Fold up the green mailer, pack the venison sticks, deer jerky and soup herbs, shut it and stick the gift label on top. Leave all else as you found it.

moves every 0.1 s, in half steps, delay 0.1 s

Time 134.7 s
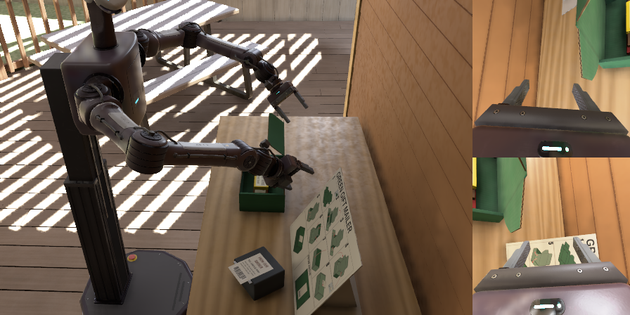C534 R548734558567562541570429493085e440662495 L558734663558562447429571506085e448671725

R496498523 L495500488
R498498522 L494498485
R497498519 L494498482
R493500515 L489498485
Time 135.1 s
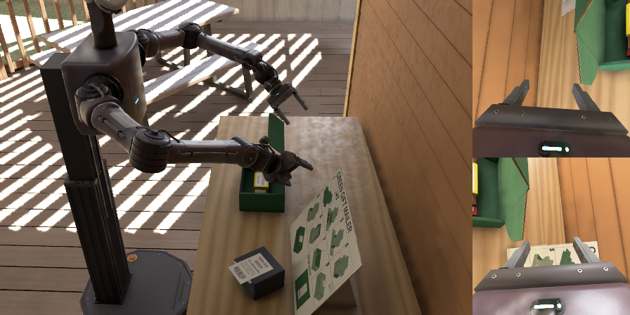C534 R548734563567562541570429494085e442663496 L557734660558562448430571507085e448671725

R487500510 L485498490
R481500507 L480498493
R477500509 L476500491
R473502511 L474502491
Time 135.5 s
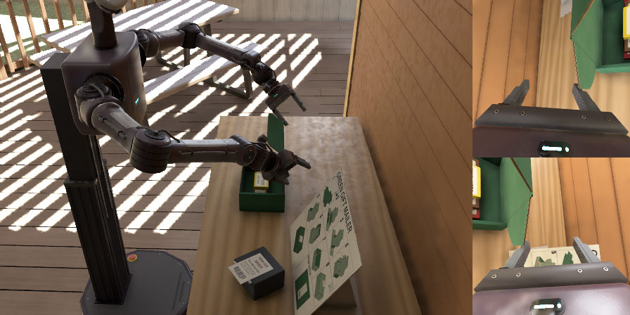C534 R546734565567563541570429494084e441663496 L555735659558563448430571507085e447671726

R471502512 L469502490
R469502515 L466502487
R469502518 L466502484
R469502524 L464502480
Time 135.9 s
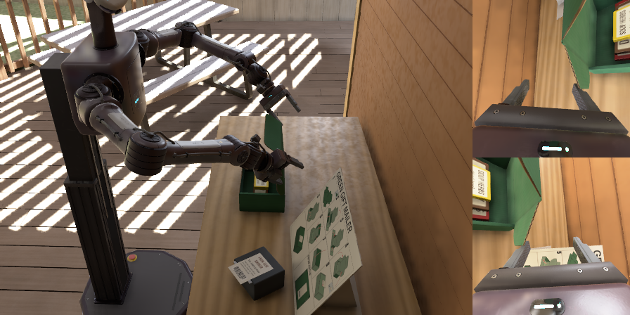C534 R540735567566563541570429494084e439663494 L549735658558563448430571507085e443671728

R472502527 L467502477
R475502526 L469502474
R480500527e511500509 L475502474
R486498530e514496509 L481500473
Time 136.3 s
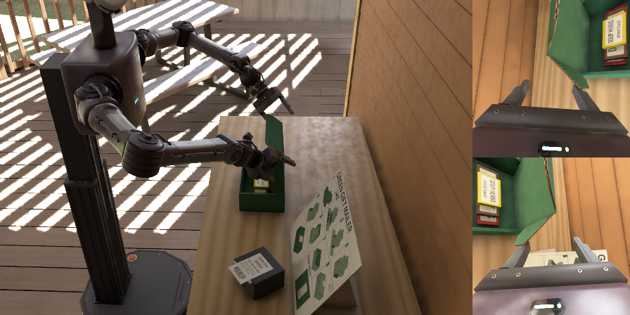C534 R534736572566563541570429494084e438664493 L542736655558563448430571507085e440671730

R490496531 L485496472
R494496529 L487496468
R496496530 L490496468
R494498532 L489500467
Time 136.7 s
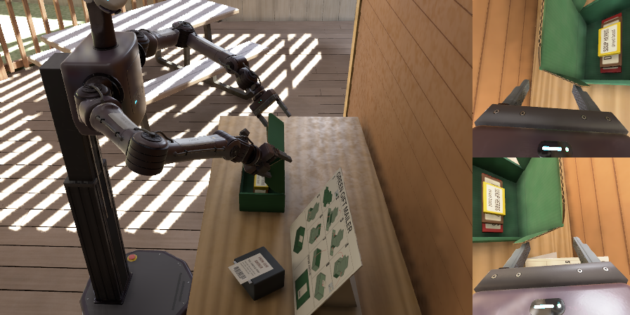C534 R533735578566563541570429494084e440663495 L539736649558563448430571507085e441672730

R494502532 L486504467
R490506528 L485506472
R488506524 L482506477
R487508518 L483508483
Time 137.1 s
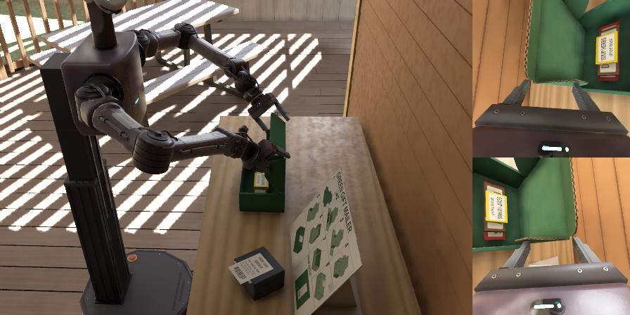C534 R532736584566563541570429494085e443665497 L537737643558563448430571507085e442673729

R486510514501500496497 L485510487500500497479
R471510512502498486500 L472508492496504486500
R460508508502494473500 L459508499492506472500
R454512505503492471497e476524485 L455510504490506471500e462506520
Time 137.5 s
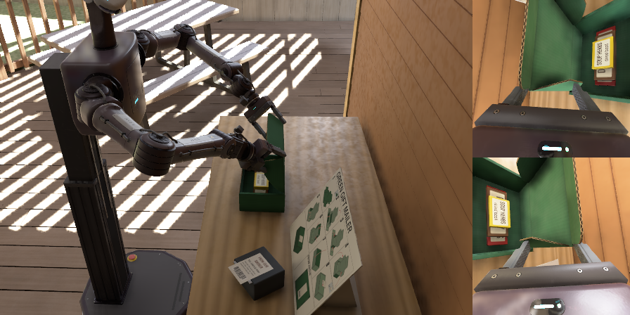C534 R528738587570558542566425493083e443667497 L533738640560559446433574507085e440674730

R455516504503492474497 L455516504492506475500e474504512
R461522503502492476497 L456528505494508479500
R463526503502492476497 L461532503494508479500
R465528502502492476497 L463536503495508481500
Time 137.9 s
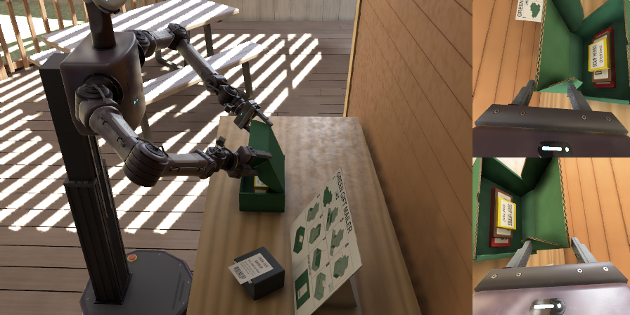C534 R519741589577543547550414496077e438673495 L524740641568542440450587504065e432675733

R465530502504492477497 L463538503495508481500
R469530503502492478497 L468536504495508481500
R472530502501492480497e488548511 L471538504497508482500
R473530504501492483497 L473536504496508483500
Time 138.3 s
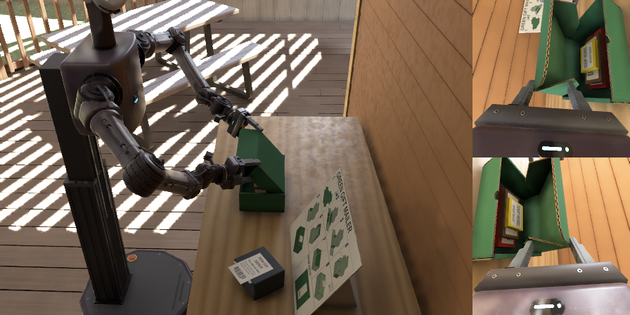C534 R511748589580529553535406497071e436682496 L516747641569528434465594503065e430680733

R475530502502492486497 L475536502497508487500
R485518503502496491497 L486522501498506493500
R494506500503500497497 L494508500
hold
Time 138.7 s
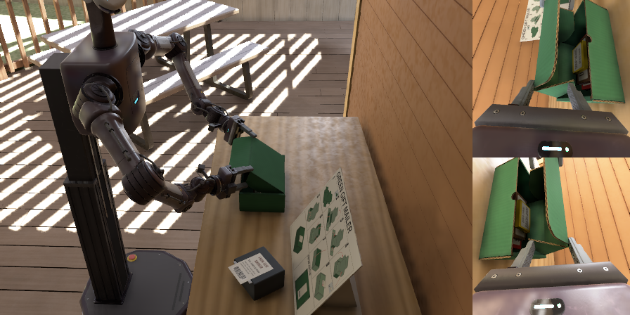C534 R507754590580520557525403498065e434689498 L512754642568520429475597503064e431685731

hold
L498500499
hold
L500502497
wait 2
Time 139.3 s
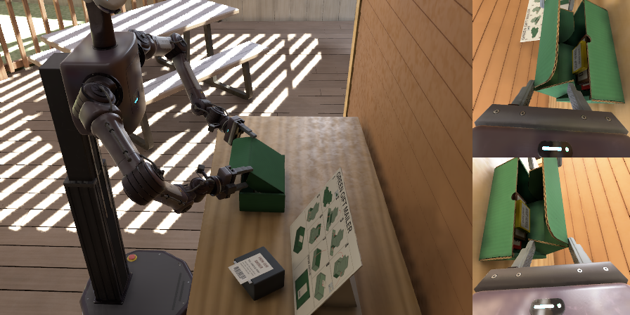C534 R507754590580519557525403497064e434689498 L512754642568520429475597503064e431685731

R500498500
hold
R495496496
R464486475500498500500
R441474453500498503497e439476451
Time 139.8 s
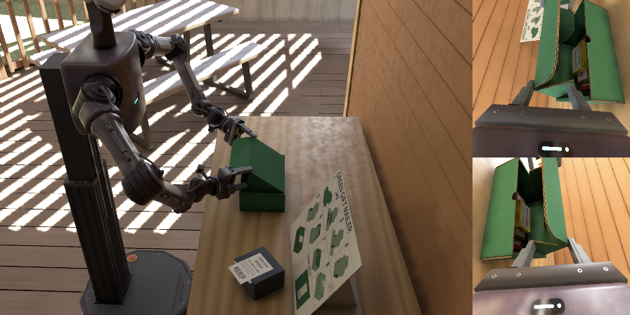C534 R506753589580520557525403497064e434689498 L512754642568520429475597502065e431685731

R465464455498504512497
R509454471495508519500
R550448487492510528497
R568450497491512532500
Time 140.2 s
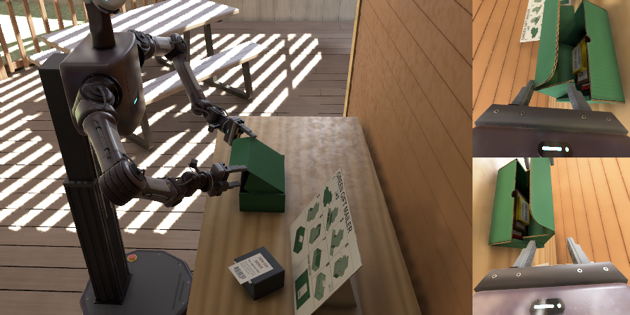C534 R502745581579530553536407499058e424681488 L512754642568520429475597503064e431685731

R569462508490512534497
R568480518490512534500
R564502533490514534497
R561520546490514534500e597486565
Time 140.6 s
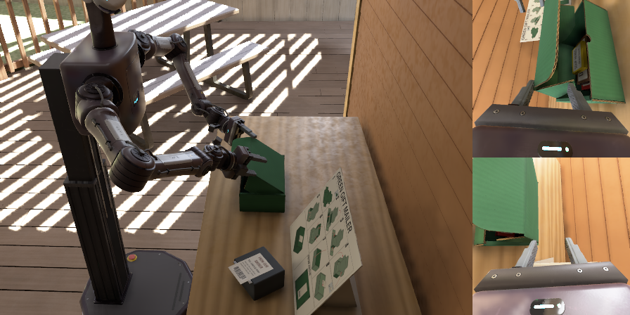C534 R518738583574552543558418500052e431672489 L512754642568520429475597503064e431685731

R560532556489514535497
R559538560489514535500
R555540562492514535497
R554540561492514535500
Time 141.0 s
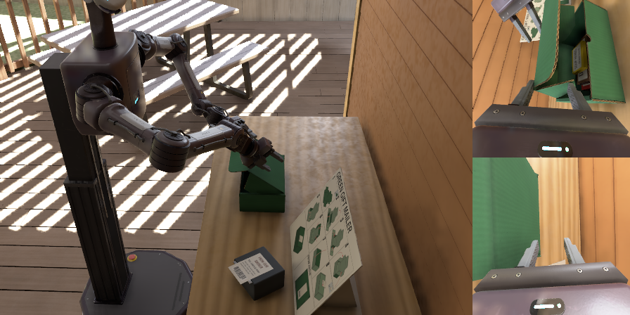C534 R532746596561572531577436499046e452671507 L512754642568520429474597502065e431685731

R550536558490514534497
R547534556490512531500
R538544548492510525497
R526558537495508519500
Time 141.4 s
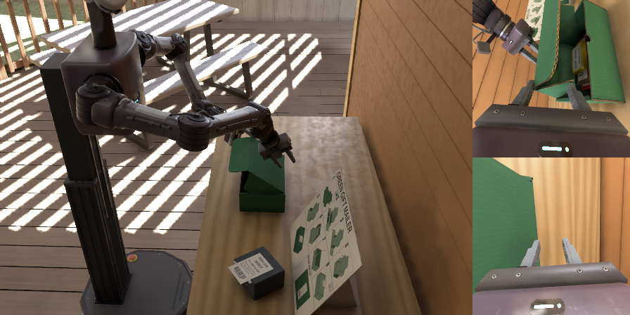C534 R544754609544587521590456494040e465673535 L512754642568520429474597503065e431685731

R507568519495506512497
R489568504 L497498500
R485550496500500500497 L478490520
R487538494500500500497 L449480548502498501460
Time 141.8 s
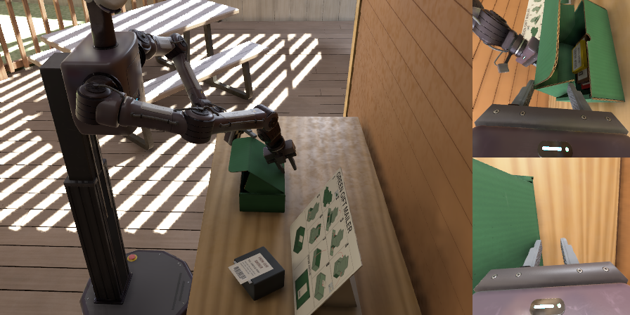C534 R545766614539591518592462492033e466679553 L511754643568520429475597503064e431685731

R492534494499500502497e497508510 L446470551501498508460
R492532494499498502497 L462458533503498518460
R494530495499498502497 L478452510505498525500
R495528493499500502497 L485448493507498532500
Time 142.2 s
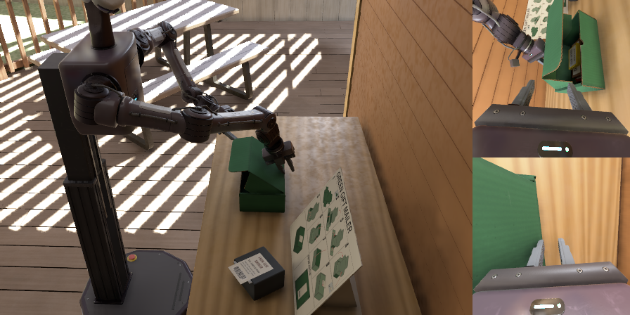C534 R544767614539590518592462492024e466679553 L501746652567528431465594504059e421674738

R495526493500500500497 L489452483507496535460
R495526493500500500497 L490458478507496535463
R490526494499498502497 L489468470507496535500
R490524494497498500497 L488480461509496536500
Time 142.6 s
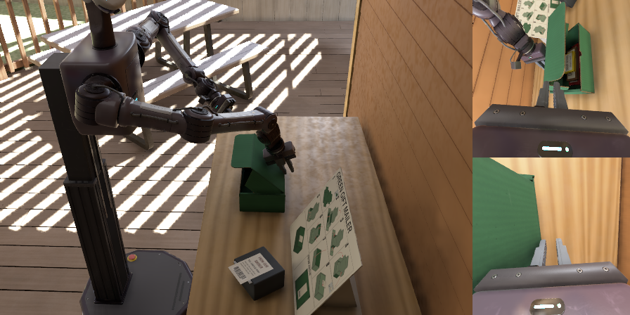C534 R545767614538591518592463491015e466679554 L498737648559548435442581507001e413664740

R492522494497500500497 L492490454509496536500
R491518495500500500500 L494498445507496535500
R491512495501500498497 L493504440507496535500
L492506438509496536500
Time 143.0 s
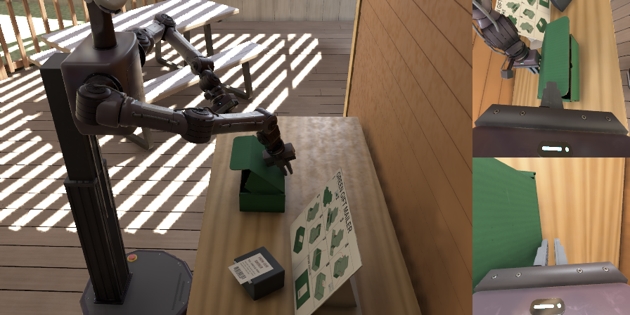C534 R545769614538591517593463492006e466679554 L497736638546565440422563509000e420666739

R494506495500500500497 L492504438509496536500e597522456
L493504440509496536500e599514447
L492506438509496536500e597514438
R498500496 L492506438507496535500e588508436
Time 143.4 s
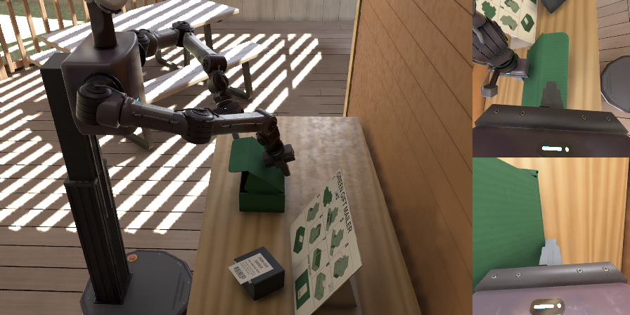C534 R544770614537591517593464491000e466680554 L496737625528579446408539509000e440671730

L496526452505498528500e565512445
R498500496501498496500 L502552470504498517500
R498500496 L503554484501498498500
L502536494498500480500
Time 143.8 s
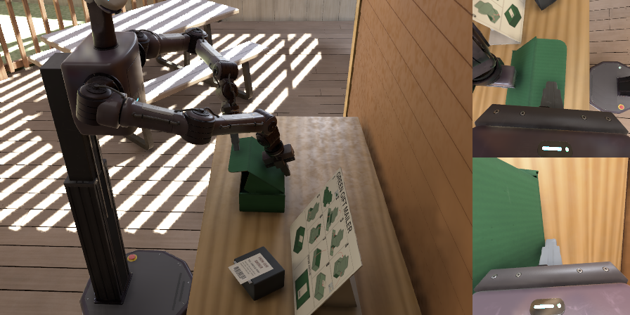C534 R544770614538591518593463492000e466680554 L496745616515585449403522508000e454675719

L503520500497500469500
L503516500499500467500
L506514500499500470500
L507512498498500472500
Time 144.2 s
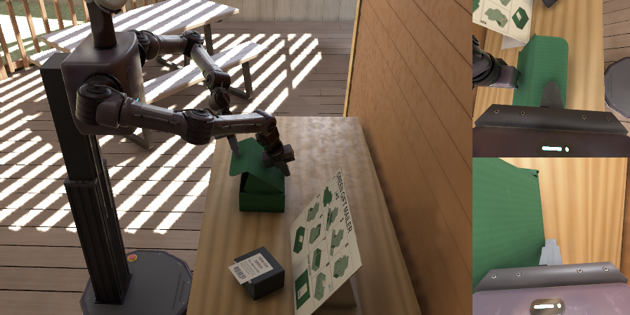C534 R544770614538591518592463492000e466680554 L497750616532579448410542508000e450679721

L507510498496500473500
L507508498498500475500
L507508498498500475500
L507508498498500475500
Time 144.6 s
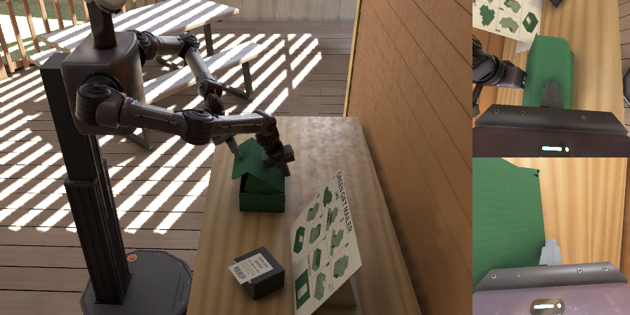C534 R544770614538591518592463492000e466680553 L499752615547570446420560508000e445682724

L508510496498500472500
L510510498498500472500
L510510498498500472500
L513510497498500472500
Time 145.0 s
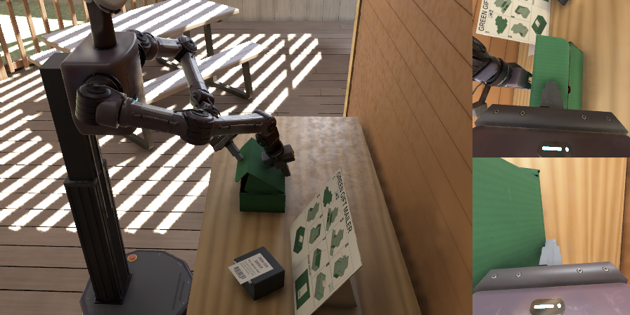C534 R544770614539591518592462492000e466680553 L501754615560558445434575506000e442686725

L513510497498498472500e504524485
L513508497498498472500e507526482
L518510497500500479500
L527512496499500489500
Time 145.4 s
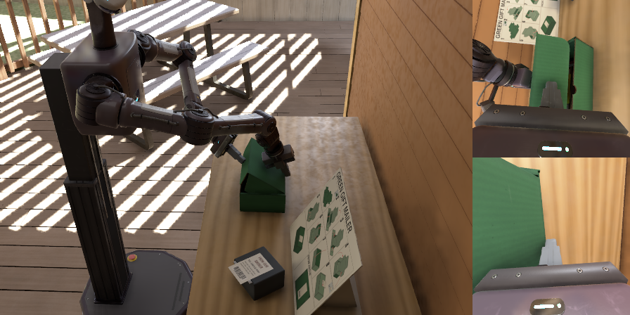C534 R544770614539590518592462492000e466680553 L503756615570544444450586505000e441691722

L529510496
L522510495
R500510500 L508518496
R506524502 L496528499
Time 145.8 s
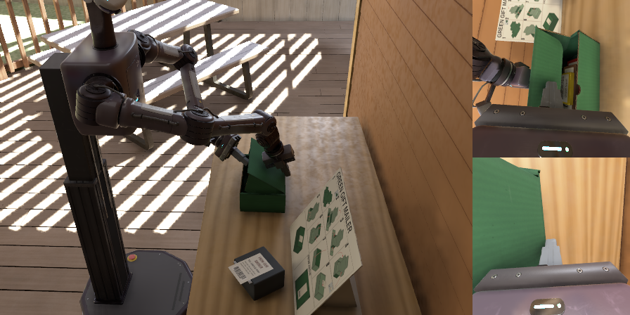C534 R545770614539590518592462492000e466680553 L507758615572541444453588504000e442694720

R506530505 L488532498
R505526504 L487530500
R500520503 L488524498
L491520498
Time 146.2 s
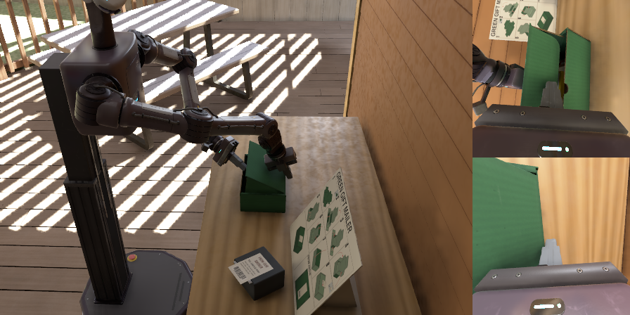C534 R547774614539591518592462492000e465682559 L504765615572541444453588505000e442697719

L494514498500500500500
hold
hold
R498514499 L495500496
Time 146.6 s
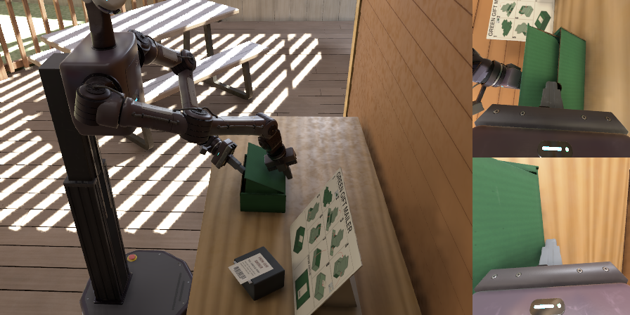C534 R547774614538591518592462492000e465682560 L503767615572541444453588504000e441698718

R501516498 L488500498
L480496499
L477488499
L480468499
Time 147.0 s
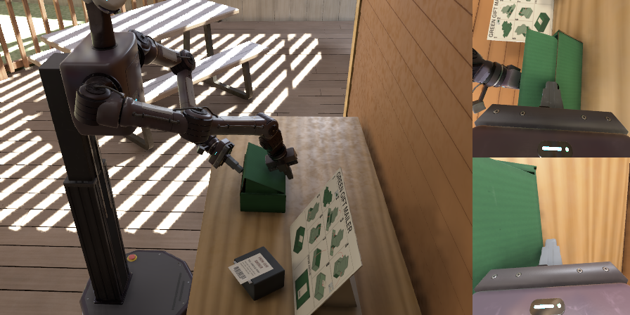C534 R547774615538591518592462492000e465683561 L500766616572541444453588504000e440699718

L484450500
L499442504502500507500
L511442512503500515500e502446528
L517442514502498520500e502442528
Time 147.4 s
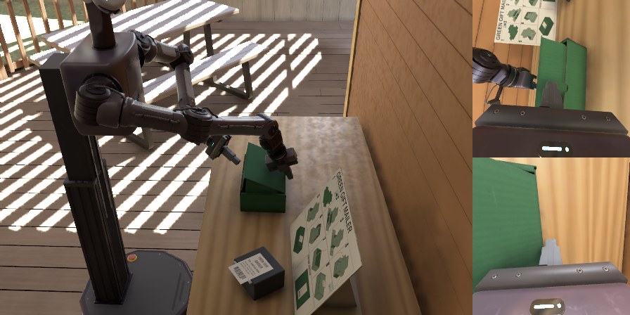C534 R547774615539591518592462492000e465683561 L498756617570544445450586505000e438694723

L521448510502498520500e503450521
L544468500504500527500e524460502
L565488497506498531500
L549498497505498522500
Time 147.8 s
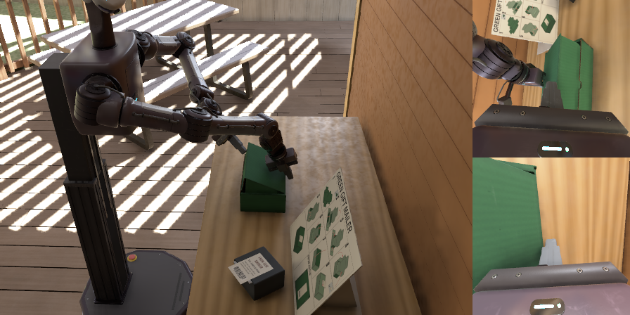C534 R547774615539591518592462492000e465683561 L506747618562557446435576506000e441683727

L517500499
R494514498
hold
hold
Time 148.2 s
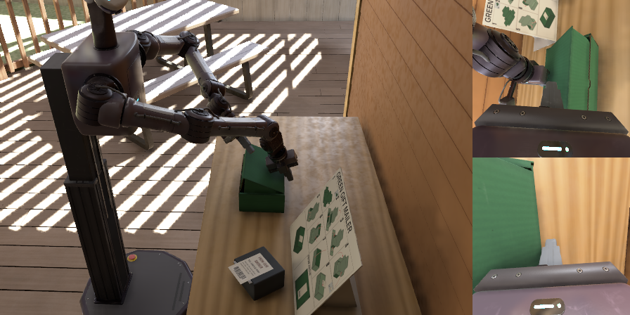C534 R548776614538591518593463492000e465683561 L511747619558562447430571507000e444681725

hold
L495498496
L495498496
hold
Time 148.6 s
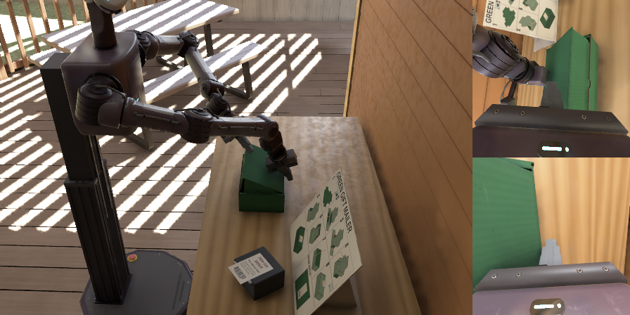C534 R547776615538591518593463492000e465683561 L510747618558562448430571507000e444681725

hold
L496524499500498506500
R497494495 L493550499501498511500
R500462487 L490558499501500508500
R502428473 L484554500
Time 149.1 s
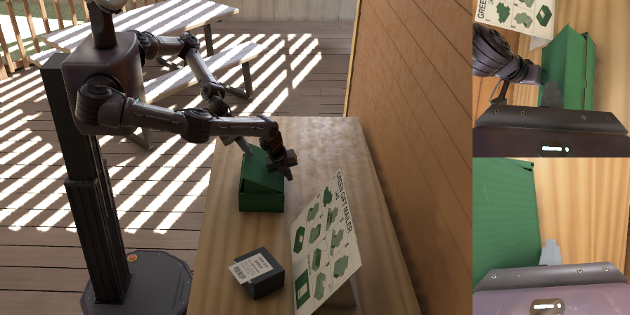C534 R547776615538591518593463492000e465683560 L510752618556565448427568506000e445683723

R492424444 L483554501
R479440420 L487552500
R475446408 L493546499e507516485
R476452414 L496538499
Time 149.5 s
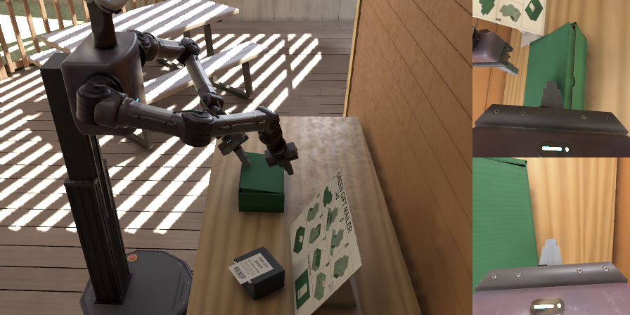C534 R546762604539591518592462492000e466676542 L507764619555565448426567506000e445688722

R484470447 L497522500
R493490484 L494510500502500501500
hold
hold
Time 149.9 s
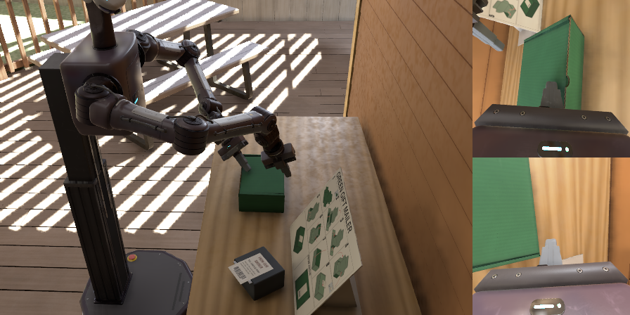C534 R542755592539590518592462492000e464672529 L507768618556565448427568506000e445689720

hold
R498498496
R498496496
R498496496
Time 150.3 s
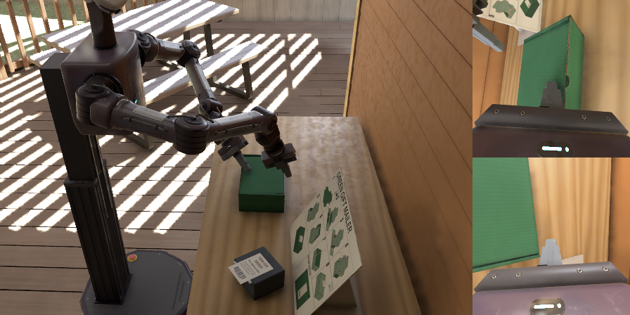C534 R543755592538591518592462492000e464672530 L507768618555565448427568506000e445689720

hold
hold
hold
R477498462502498486530e476496441 L497468500
R455498426500496472500 L502432501502500504500
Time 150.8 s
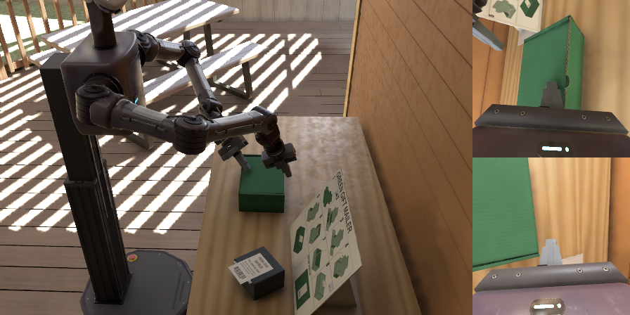C534 R543755592538591518592462492000e464672529 L507768618555565448427568506000e445689720

R444502406500494466500 L519420503501500511500
R447508408501492464500 L534438510503500521500
R454514412500490466500 L549452520502500528500
R457518414499490467500 L559460526503500531500
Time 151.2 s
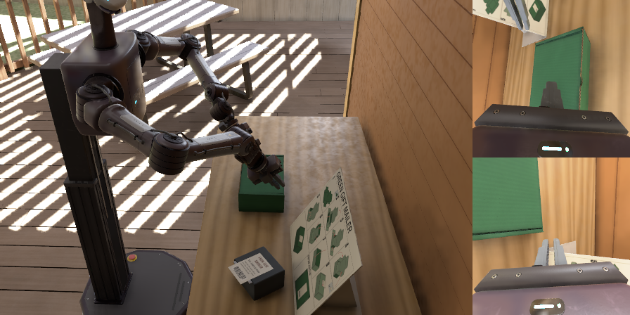C534 R533755574558579520581442496016e449672504 L511755620549570449421561507000e447682723

R457516411499490467500e415502436 L562462526504500532500
R455514410499490467500 L559462526503500534500
R451506412497490469500 L556462524503500534500e553468453
R447500411496490471500 L552464522504500529500e551468449
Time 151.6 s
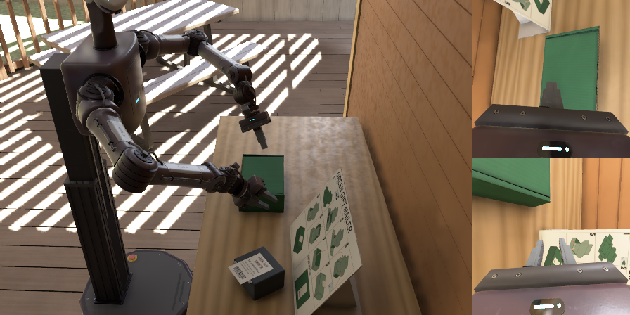C534 R524759555573563524565424502030e429673489 L524746626531581450409540508000e455676717

R446494412498490472500 L531474516503500518500e534478463
R443488416499490476500
R439482420499490476500
R438478422501490477500
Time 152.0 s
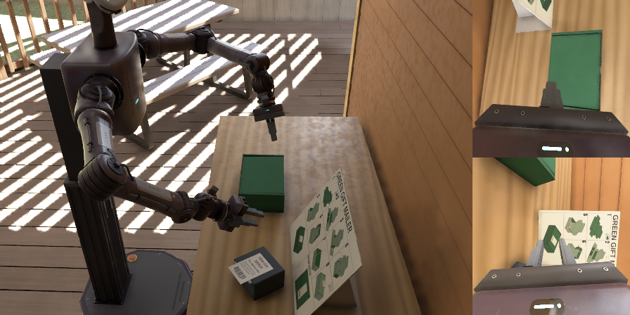C534 R512758535583548529548413508030e411671482 L532741628518586452404525509000e462671710

R439480420502490478500 L499500502
R440482419502490478500
R443488418502490478500
R445494417505490478500
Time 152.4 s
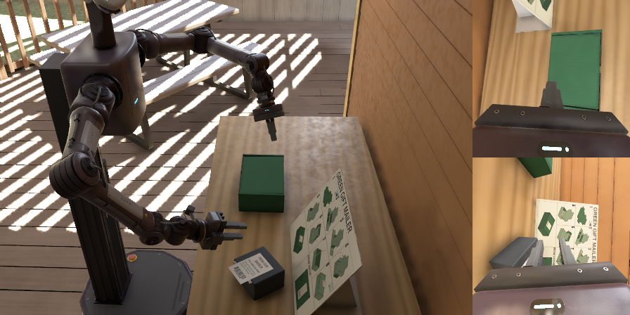C534 R499753517587534535532406510030e397667479 L532741628519586452404526509000e462671710

R449508418509490476500
R458520423511490475500
R474526447508492481500
R490526471506494487500
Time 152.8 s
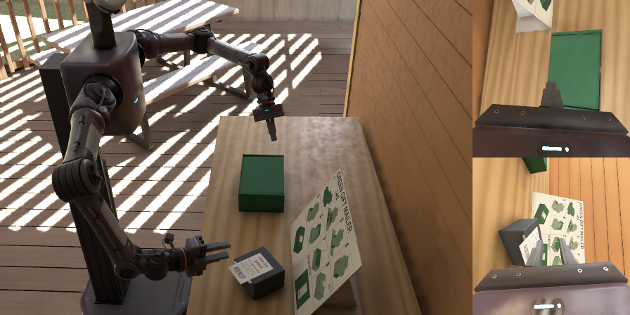C534 R488755498589516543515401507030e400674480 L532741628519586452404526509000e462671710

R497524479506498490500e519578527
R497524482506498490500e504584532
R495524481506498490500e489590541
R497524485504498493500e485582542
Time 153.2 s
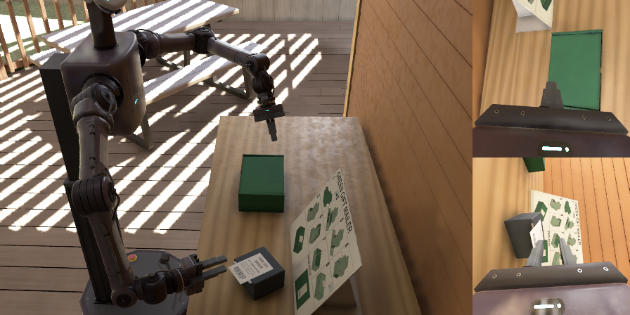C534 R486760492588506547506400503030e405690486 L532742628519586452404526509000e462671710

R496524489501500496500e488566539
R502518494501500496500e494564545
R501520496e499566554
R502520494500500497500e508564559
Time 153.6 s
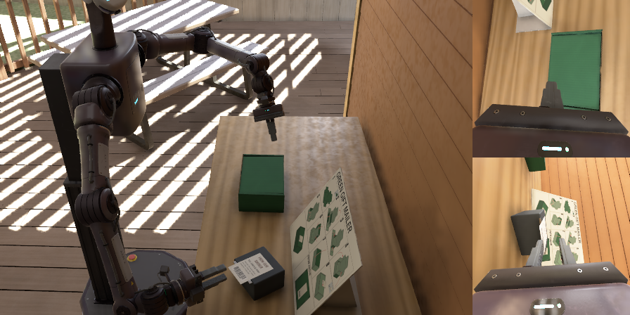C534 R486766489588501548501400501030e402706495 L532741628519586452404526509000e462671710

R498520493501502498500e512556557
R493514496e509534539
R494504500501500498500e506512515
hold
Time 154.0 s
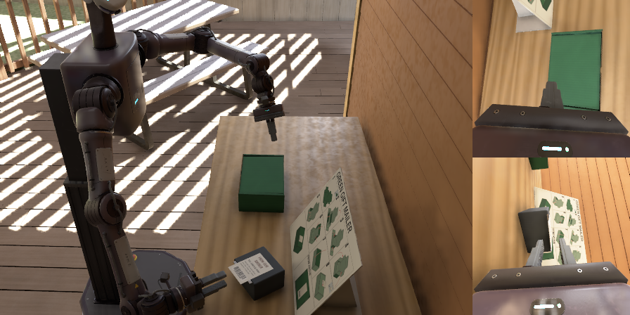C534 R486770488588500548500400500030e403717506 L532741628519586452404526509000e462671710

hold
hold
hold
hold
R499494504 L499498507
